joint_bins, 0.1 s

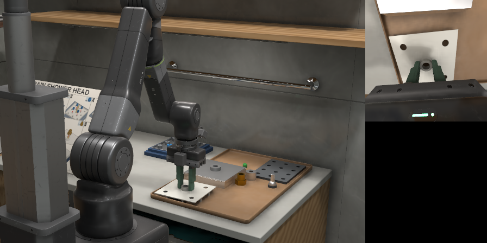R joints -9 38 113 0 29 6, 421 -12 35, 0 0 -100, 5 -100 0, 27. Torso joints 476. Base. Camera -892 -849 677, 81 52 -27, 55 -84 1

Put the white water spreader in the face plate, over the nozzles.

128 124 128 128 132 128 0 128 128 128 128
